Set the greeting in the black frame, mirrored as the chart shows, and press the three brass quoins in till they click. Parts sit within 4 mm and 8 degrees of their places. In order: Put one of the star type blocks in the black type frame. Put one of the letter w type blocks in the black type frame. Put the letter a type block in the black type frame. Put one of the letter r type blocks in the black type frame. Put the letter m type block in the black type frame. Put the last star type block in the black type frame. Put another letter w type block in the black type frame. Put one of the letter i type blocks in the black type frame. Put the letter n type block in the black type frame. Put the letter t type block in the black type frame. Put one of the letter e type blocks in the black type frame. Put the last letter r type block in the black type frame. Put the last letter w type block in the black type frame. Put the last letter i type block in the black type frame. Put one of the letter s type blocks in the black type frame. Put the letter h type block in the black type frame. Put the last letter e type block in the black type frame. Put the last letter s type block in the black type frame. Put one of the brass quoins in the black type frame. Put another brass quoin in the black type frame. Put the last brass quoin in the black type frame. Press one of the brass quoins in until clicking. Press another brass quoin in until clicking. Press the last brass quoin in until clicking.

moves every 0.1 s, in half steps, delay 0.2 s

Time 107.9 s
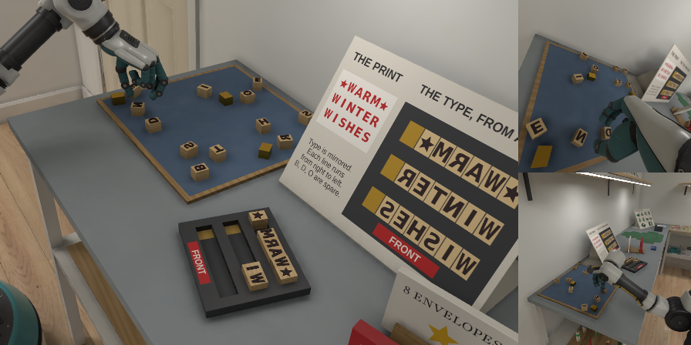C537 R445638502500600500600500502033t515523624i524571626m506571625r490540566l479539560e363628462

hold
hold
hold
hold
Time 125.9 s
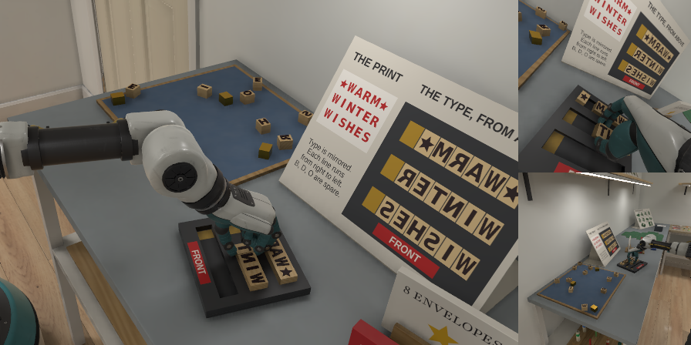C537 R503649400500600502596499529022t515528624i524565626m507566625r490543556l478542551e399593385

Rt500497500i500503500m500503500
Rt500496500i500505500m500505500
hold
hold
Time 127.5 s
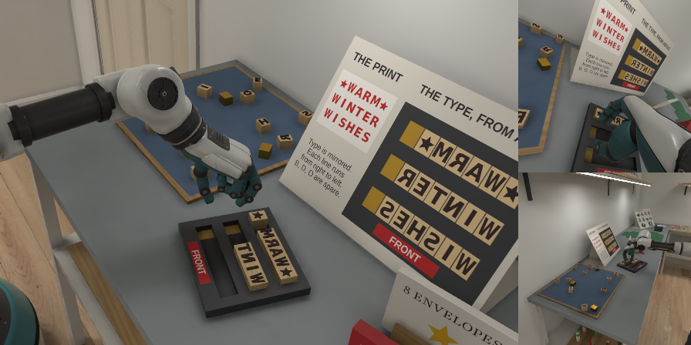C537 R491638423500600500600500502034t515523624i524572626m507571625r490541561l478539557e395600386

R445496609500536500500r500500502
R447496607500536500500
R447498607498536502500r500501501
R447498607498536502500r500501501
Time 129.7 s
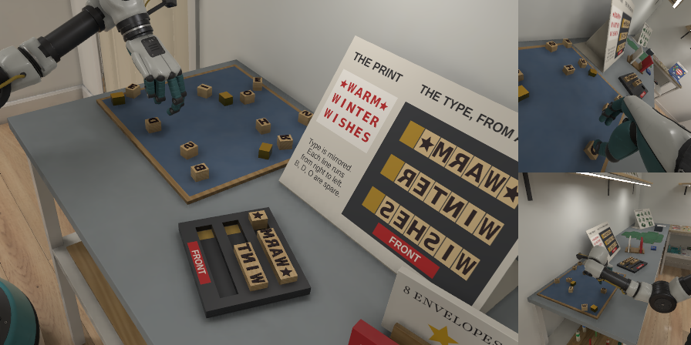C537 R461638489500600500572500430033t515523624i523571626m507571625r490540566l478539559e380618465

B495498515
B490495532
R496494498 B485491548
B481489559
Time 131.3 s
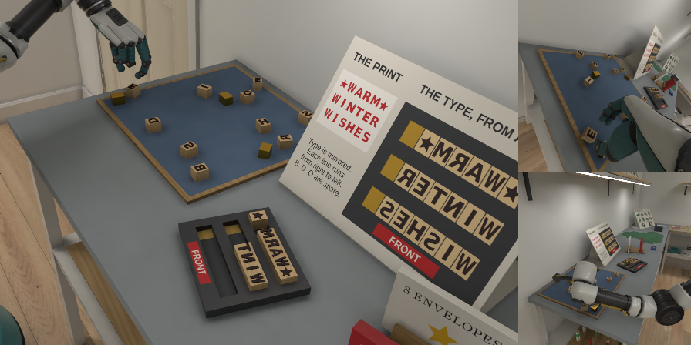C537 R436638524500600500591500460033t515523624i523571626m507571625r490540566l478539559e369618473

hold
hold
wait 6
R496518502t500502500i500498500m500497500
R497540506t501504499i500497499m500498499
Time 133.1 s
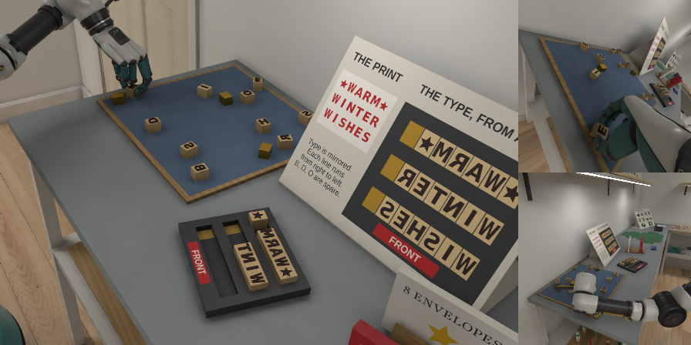C537 R436649525500600500591500460021t516531623i523565624m506567624r490540564l479539558e367620472

Rt499491502i500505501m500503502l500500502
Rt500501500i500499500m500500501
Rt501510498i500494499m500495499r500500498l500500499
Rt501516496i499491498m500493497l500500497
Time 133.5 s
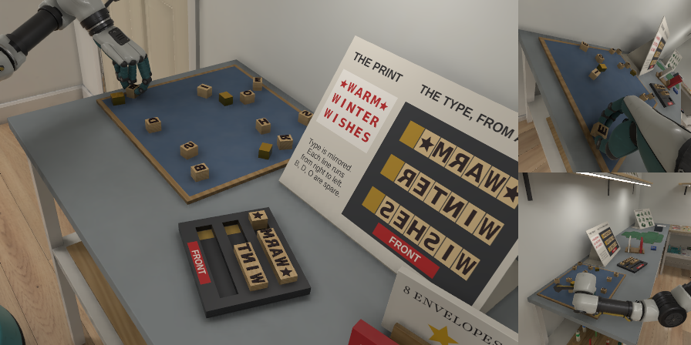C537 R436649525500600500591500460028t515526625i524568625m506568625r490540565l479539559e367620472

Rt500500501i500499500m500495500r500500501l500500501
Rt500501500i500499500m500499500
Rt500507498i500497499m500497499r499501500l501500500
Rt501514496i499495499m500496498r500500497l501500497
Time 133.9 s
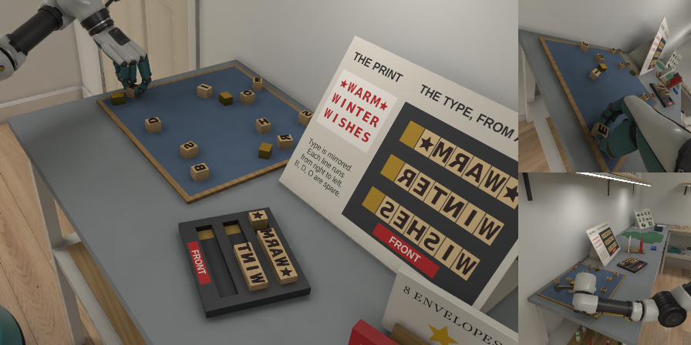C537 R436649525500600500591500460019t515530624i524564625m506565625r491540564l479539558e367620472

Rm500495498l501500497
R498486500i499494499m500494498r500500497l500500497
R498470500i499493498r500500497
R498456498500498498500m499493498l500500498
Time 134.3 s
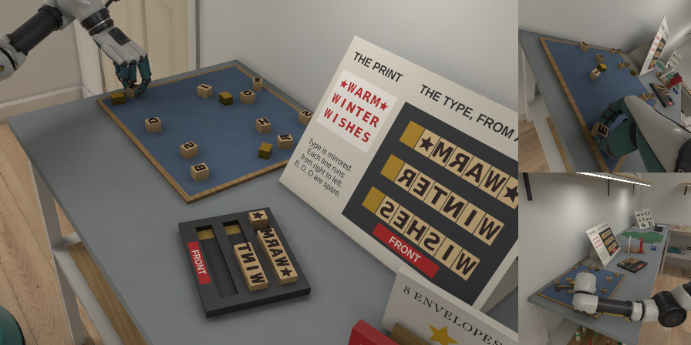C537 R436649525500600500591500460017t516533624i523565625m506565625r491540562l479539556e367619472

R500452496500496498500r500500497l500501498
R505458490500484500500
R512466481500464500500m500494498r500501497l500501498
R519480470500442500500
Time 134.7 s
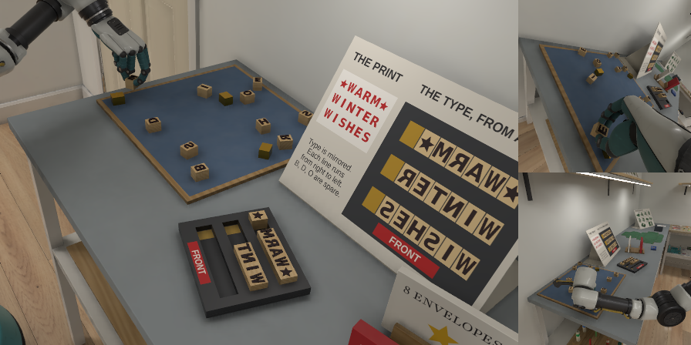C537 R436641525500600500592500462017t515532624i523564625m506564625r491540559l479540554e368619472

R529488461500424500500
R532496457500416500500r499501499l500501499
R534496455500412498500
R532496455500410498500
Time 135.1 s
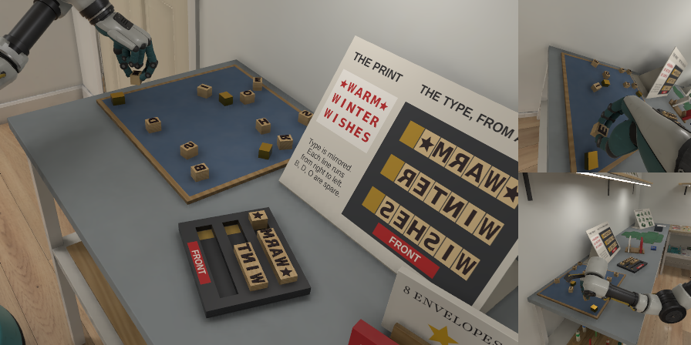C537 R442638518500600500600500506017t515532624i523564625m506564625r491541557l479541552e375626456

R532496457500412500500r500502499
R530496457500414502500
R530494457500414502500
R530494457502414502500
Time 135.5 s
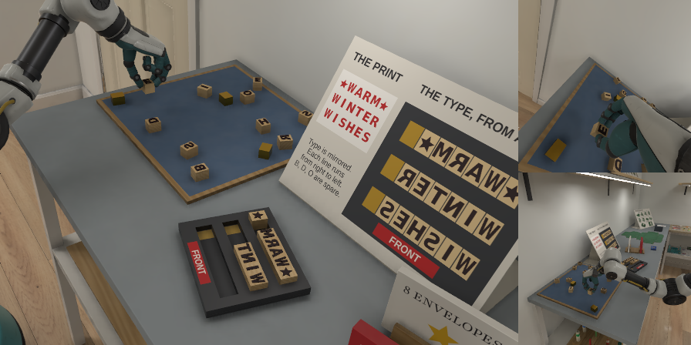C537 R449638509501600499577500564017t515532624i523564625m506564625r490543556l478542551e394622429

R532496457502414502500
R534496457500414502500
R535496459500418500500
R533494461502422500500
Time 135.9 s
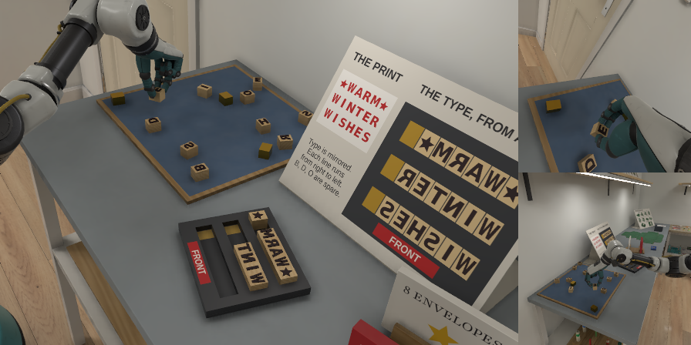C537 R455638500500600499525501597017t515532624i523564625m506564625r490543556l478542551e409604411

R523494470502436502500
R514494479502454502500
R505496490500476500500
hold
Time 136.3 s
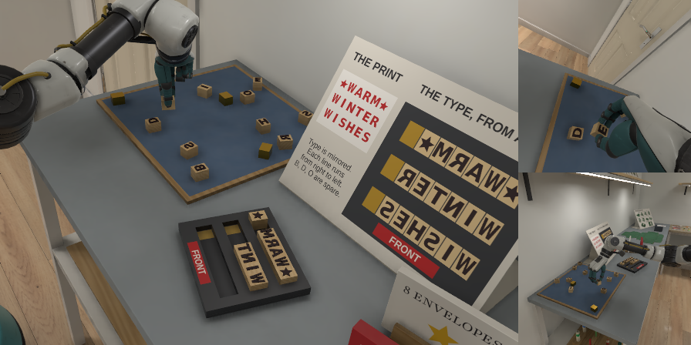C537 R462638493500600500474500597017t515532624i523564625m506564625r490543556l478542551e414598417

hold
R496498498500500500500
hold
hold
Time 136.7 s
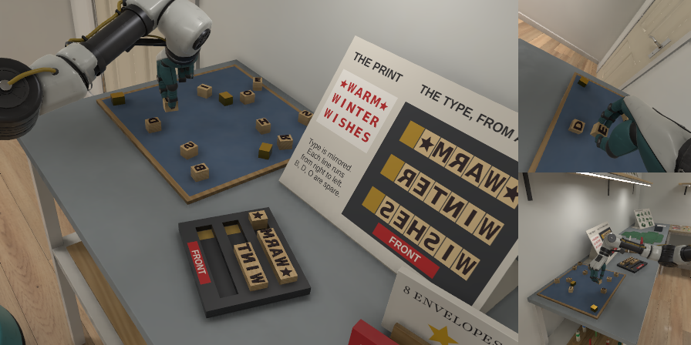C537 R462638493500600500468500595017t515532624i523564625m506564625r490543556l478542551e414598418

R498496498 B499499500
B497497500
B494493500
B491489500
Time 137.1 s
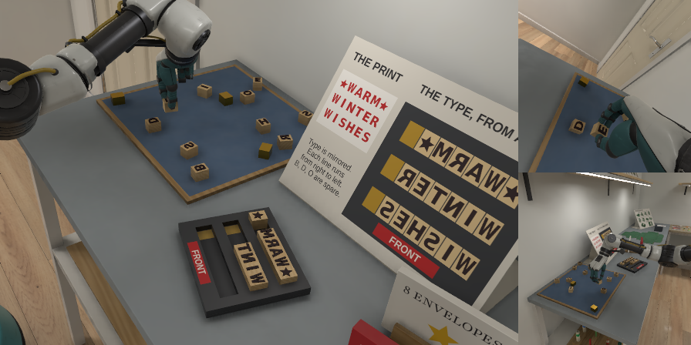C537 R462638492500600500468500595017t515532624i523564625m506564625r490543556l478542551e414598417

B487485500
B484481500
B481478500
B478476500
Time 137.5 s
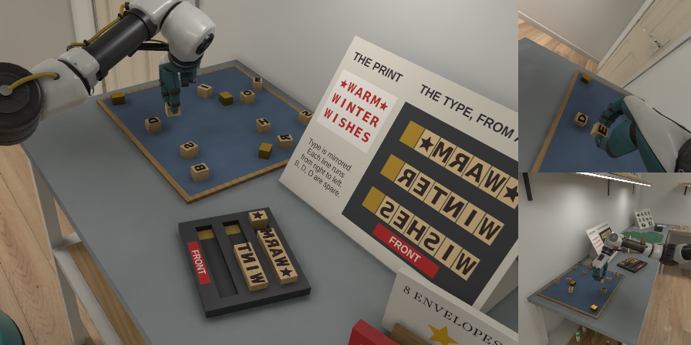C537 R465638486500600500468500595017t515532624i523564625m506564625r490543556l478542551e418598410

B476473501
B475471501
B473469500
B472468500
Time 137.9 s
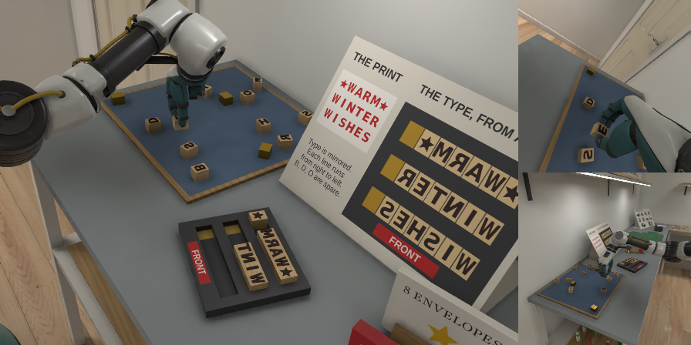C537 R471638473500600500468500595017t515532624i523564625m506564625r490543556l478542551e424598396

B470466500
B470465500
B469465500
B469465501
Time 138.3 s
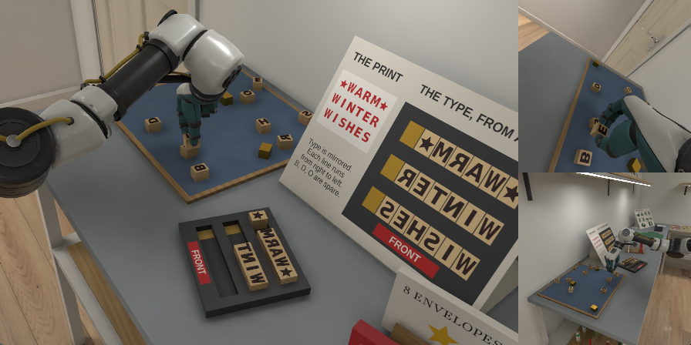C537 R479638456500600500468500595017t515532624i523564625m506564625r490543556l478542551e431598378

B470466501
B471467500
B473469500
B474470500
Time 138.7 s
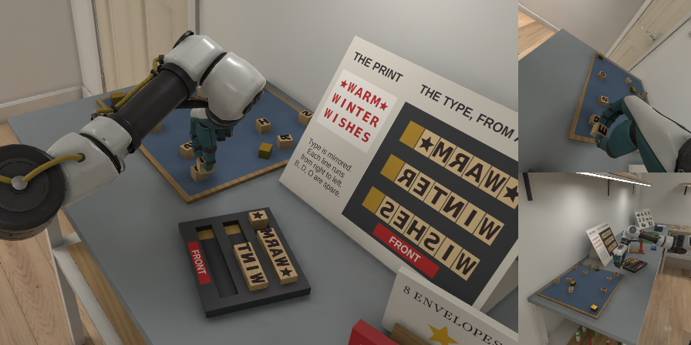C537 R487638437500600500468500595017t515532624i523564625m506564625r490543556l478542551e439598361

B476472500
B478475500
B480477501
B483481501
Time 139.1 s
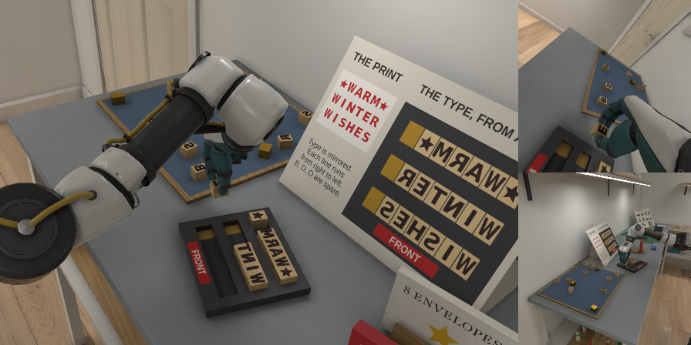C537 R493638422500600500468500595017t515532624i523564625m506564625r490543556l478542551e446598346

B487484500
B490488500
Rt500512496 B493492500
B496496500
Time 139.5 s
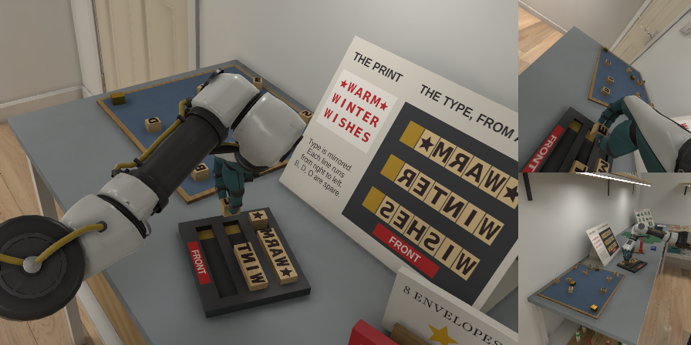C537 R497638413500600500468500595017t515532624i523564625m506564625r490543556l478542551e450598337

hold
hold
R500506496507504487500
R499514492512506477500
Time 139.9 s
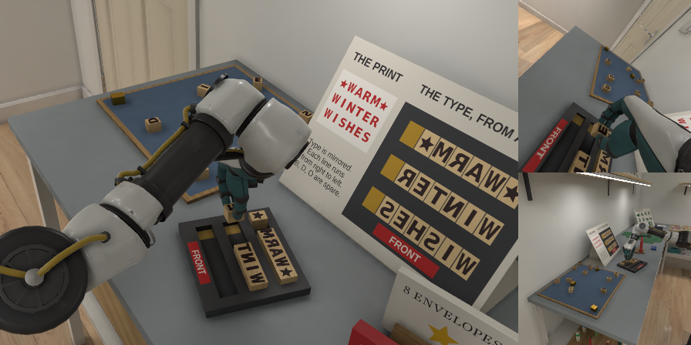C537 R498638411500600500468500595017t515532624i523564625m506564625r490543556l478542551e450598336

R499516490508504481500
R499512494
R500508500502500498500
hold
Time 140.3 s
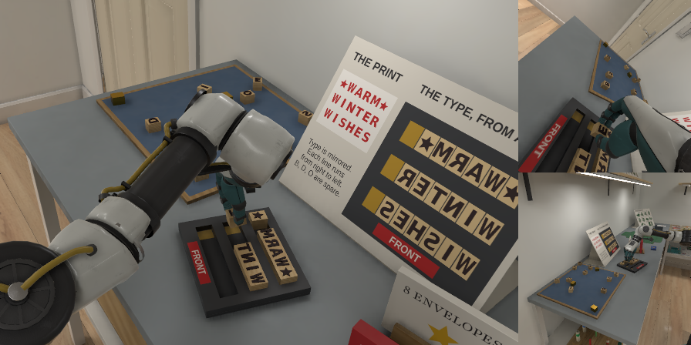C537 R499641410512599505470499595017t515532624i523564625m506564625r490543556l478542551e449597327

R498498498
hold
hold
hold
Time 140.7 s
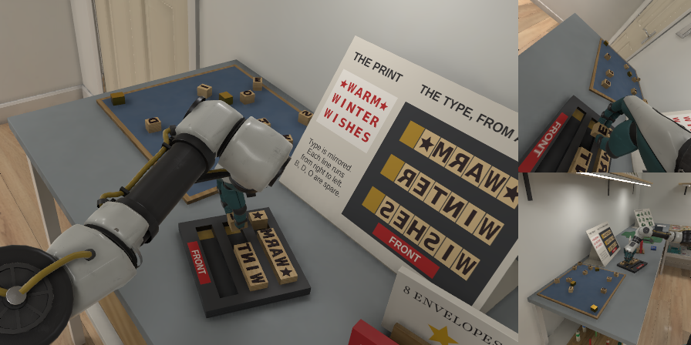C537 R499642410512599506470498595017t515532624i523564625m506564625r490543556l478542551e449597326

R496510500500502500500
R496522500500504502500
R496524498
R496516498
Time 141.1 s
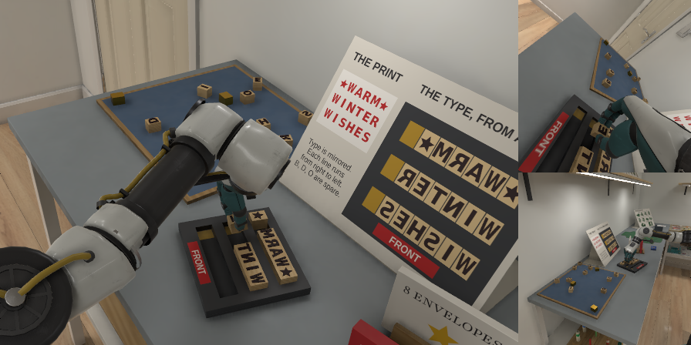C537 R499645410511599505471498596017t515532624i523564625m506564625r490543556l478542551e449599327

R492506499
R492500497500500500500
R500500498495500512500
R506504501492500525500
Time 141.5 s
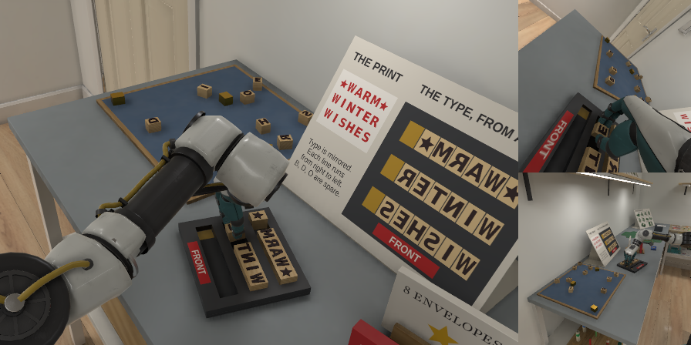C537 R499647410511599506472498596017t515532624i523564625m506564625r490543556l478542551e448600326

R503506506494500523500
R498506502
hold
hold
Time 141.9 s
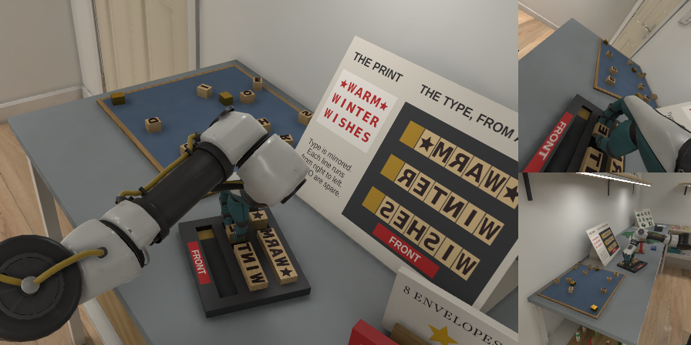C537 R499649410498600502472498596017t515532624i523564625m506564625r490543556l478542551e448602336

Rt501509497i500496499m500496498
Rt501503499i500499499m500498499
Rt500499500i500501500m500501500
Rt500497500i500503500m500503500
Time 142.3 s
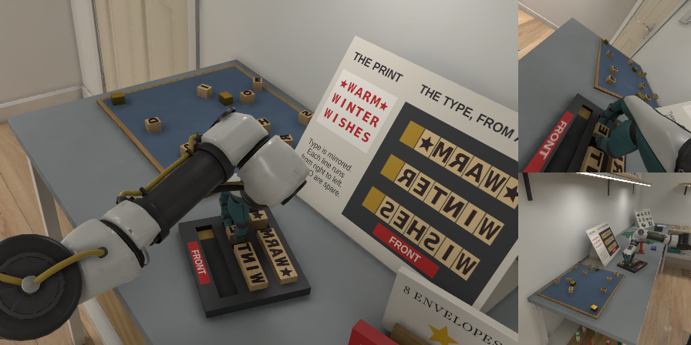C537 R499649410498600502472498596018t515532623i523564625m506565625r490543556l478542551e448602336

Rt500497500i500503500m500503500
hold
R498492500t500497500r500498502l500499501
R498478500r500499504l501497503
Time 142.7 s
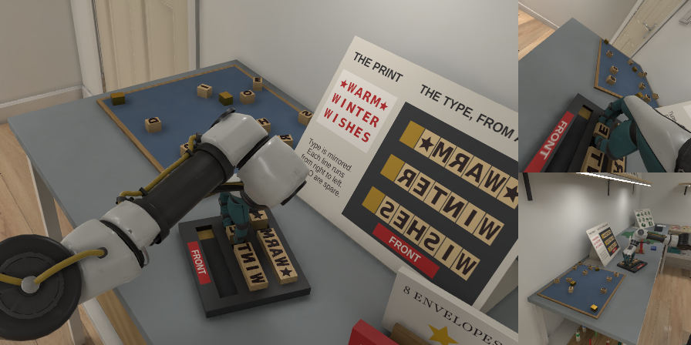C537 R499650410498600502472498596024t514529624i523567625m506568625r490543556l478542551e448602336

R496462504498504498500t501497500r500498507l501498505
R484446522498522498500t501498501l500499503
R470444543498542498500i500501501r500500504l500500502
R457460562498560498500r500500502l500500502
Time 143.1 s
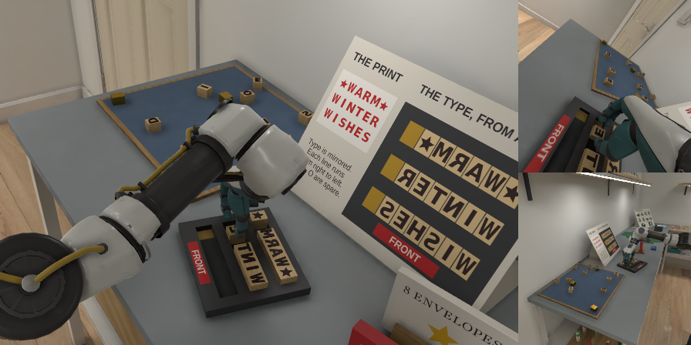C537 R498643412499600501478499598027t515526624i523568625m506568625r490541562l479539555e449601334

R451480577498572498500r500500502
R451490583500576498500
R453494580502576498500r500500502l500500502
R453496578502576500500r500499501
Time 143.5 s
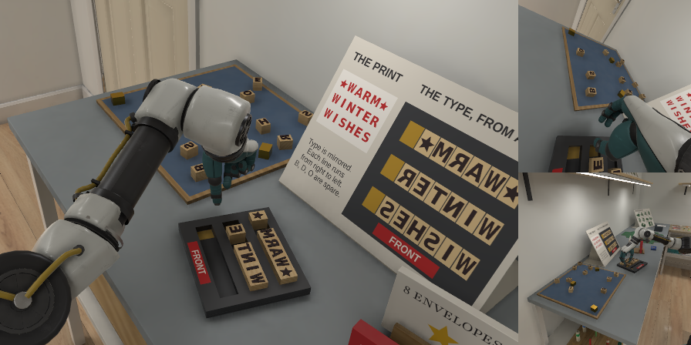C537 R490638426500600499525501597028t515525624i523569626m506568625r490541565l478539557e441612340

R453498578500576500500r500499501
R453498578498576500500l501500501
R447498583498580500500
R445498583498582498500
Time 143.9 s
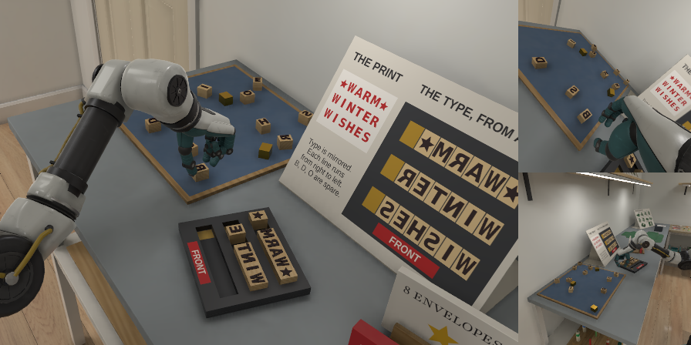C537 R481638443500600501572500569028t515525625i523569626m506568625r490540566l478539559e421624367

R452498570498568498500
R466498551498550498500
R482498528498528500500
R493498509500510500500
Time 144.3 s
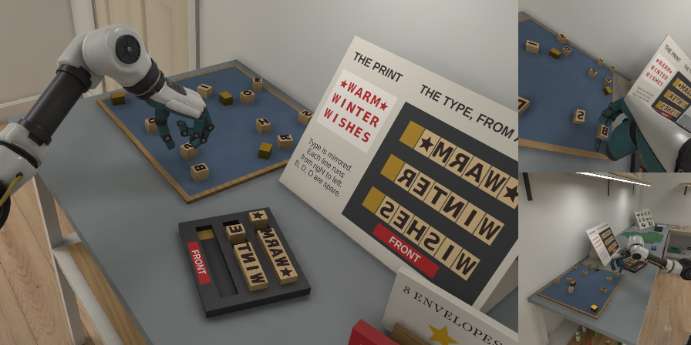C537 R472638458500600500596500528028t515525625i523569626m506568625r490540566l479539559e404619390

hold
hold
R496496500
hold
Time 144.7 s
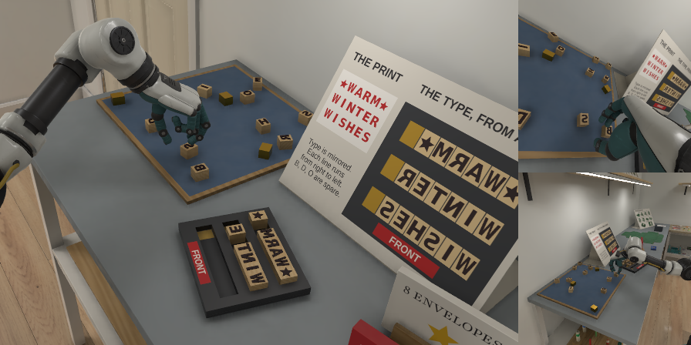C537 R471638459500600500597500523028t515525625i523569626m506568625r490540566l479539559e403618391

hold
B504495500
B513486499
B524475499
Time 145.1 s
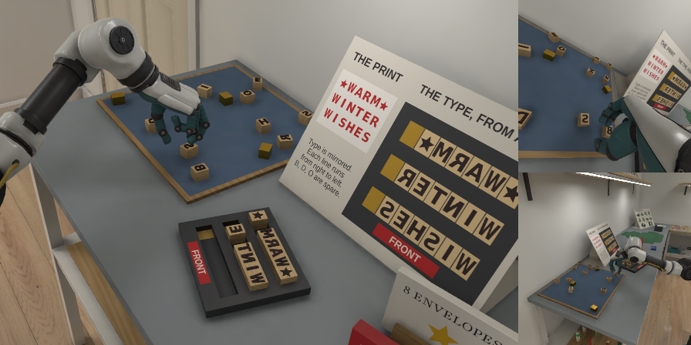C537 R471638459500600500597500523028t515525625i523569626m506568625r490540566l479539559e404618392

B533467498
B538461498
B540459498
B538461498
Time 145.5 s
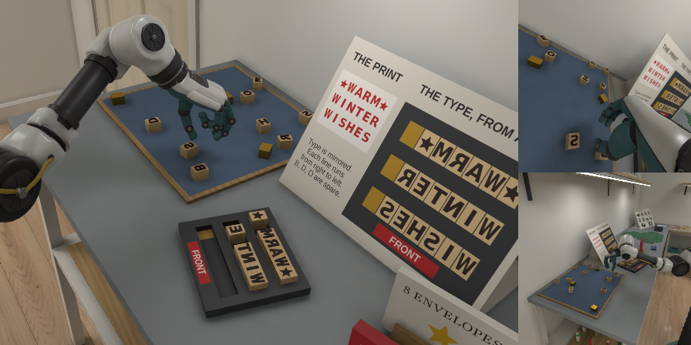C537 R489638464500600500597500523028t515525625i523569626m506568625r490540566l479539559e422618397

B532467498
B523476499
B512488500
hold
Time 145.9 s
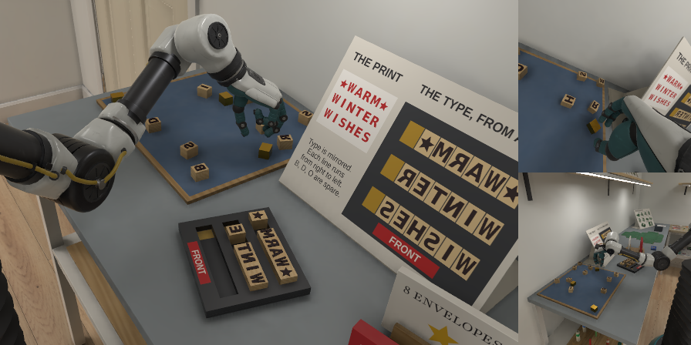C537 R510639471500600500597500522028t515525625i523569626m506568625r490540566l479539559e441618404

hold
hold
hold
hold
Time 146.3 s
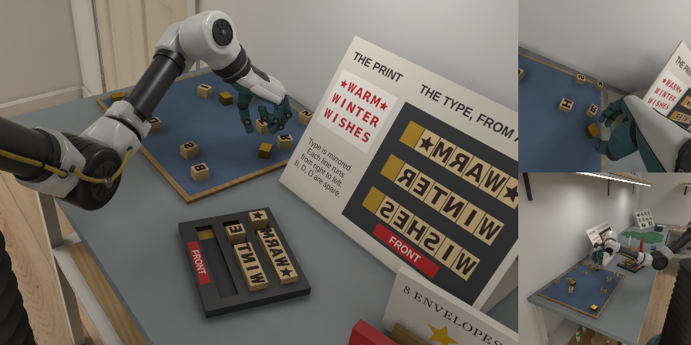C537 R508637470500600500597499523028t515525625i523569626m506568625r490540566l479539559e441618404

hold
hold
hold
hold
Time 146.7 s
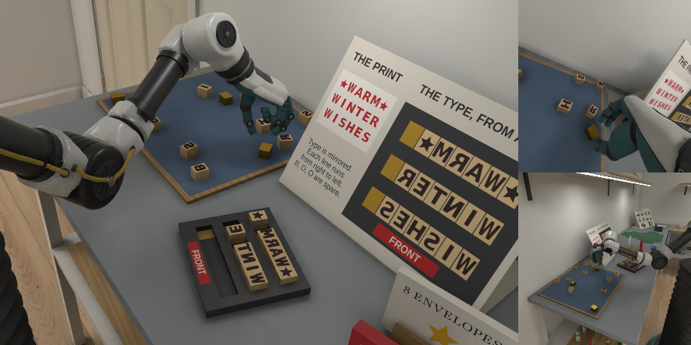C537 R510638471500600500597500522028t515525625i523569626m506568625r490540566l479539559e442618404

hold
R521496510
R544496522
R555494527
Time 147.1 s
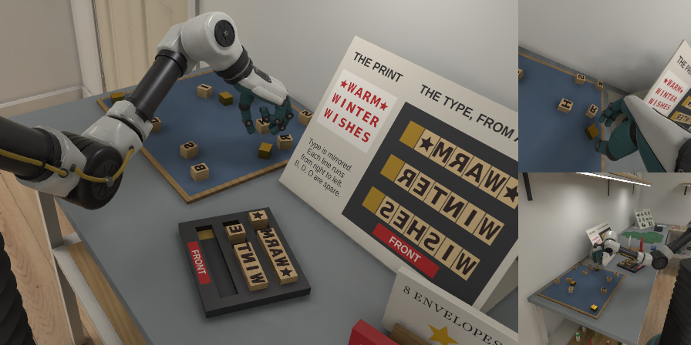C537 R511638471500600500597500523028t515525625i523569626m506568625r490540566l479539559e443617405

R550496526
R534494517
R515494509
R502496502
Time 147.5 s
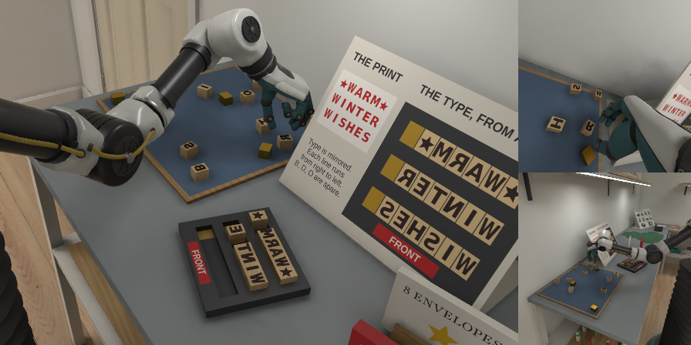C537 R522638477500600500597500522028t515525625i523569626m506568625r490540566l479539559e450609409

hold
R498496498
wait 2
R497518508t500497500i500503500m500503500
R497540516
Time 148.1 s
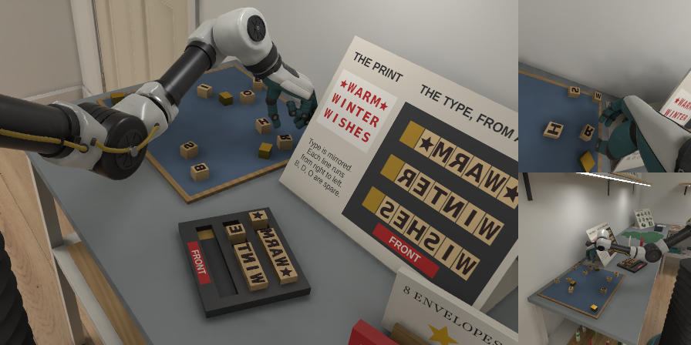C537 R522638477500600500597500522028t515525625i523569626m506568625r490540566l479539559e450608409

R495546514
R497538506
R496526500
R498512498
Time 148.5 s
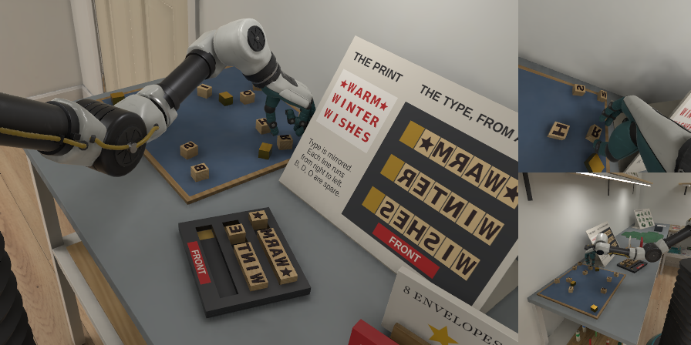C537 R522646480500600500597500522034t515522625i523572626m506571625r490540566l479539559e449608410

hold
hold
hold
Rt500506500i500493500m500495500
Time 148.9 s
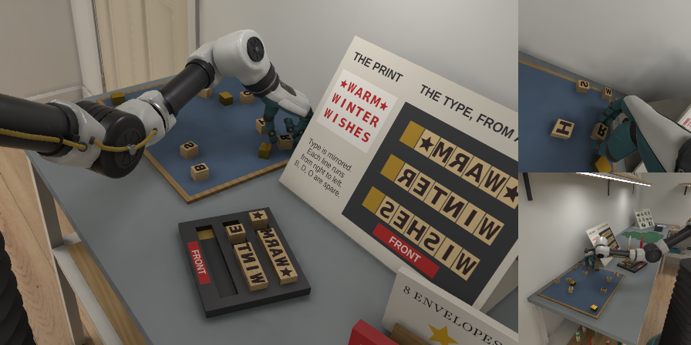C537 R522649480500600500597500522034t515522625i523572626m506571625r490540566l479539559e449608410

hold
Rt500506500i500493500m500495500
Rt500502500i500495499m500495500
Ri500497499m500499500
Rt501508498i500495499m500498499r500500499l500500499
